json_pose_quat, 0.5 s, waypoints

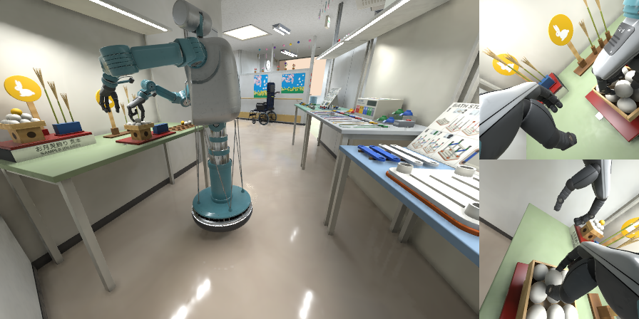R 489 54 882, 0 0 -100, 75 66 0, 18, tips 15 25 124, 16 70 125, 6 44 63. L 536 187 953, 0 -1 -100, -94 35 0, 56, tips 15 -11 124, 21 -82 125, 4 -82 125. Base. Camera -155 1148 1036, 1 -93 -37, -100 -1 -1
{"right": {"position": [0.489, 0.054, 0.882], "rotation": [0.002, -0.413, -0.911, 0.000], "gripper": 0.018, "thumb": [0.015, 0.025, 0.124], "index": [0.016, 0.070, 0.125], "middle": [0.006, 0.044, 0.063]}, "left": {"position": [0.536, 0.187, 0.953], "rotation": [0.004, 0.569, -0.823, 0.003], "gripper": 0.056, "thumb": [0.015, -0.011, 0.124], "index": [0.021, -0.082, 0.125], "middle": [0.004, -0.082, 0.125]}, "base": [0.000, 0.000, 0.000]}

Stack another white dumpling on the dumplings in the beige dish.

{"right": {"position": [0.490, 0.054, 0.882], "gripper": 0.020, "thumb": [0.015, 0.023, 0.124], "index": [0.015, 0.073, 0.125]}, "left": {"position": [0.535, 0.187, 0.952], "thumb": [0.015, -0.010, 0.124], "middle": [0.005, -0.082, 0.125]}}
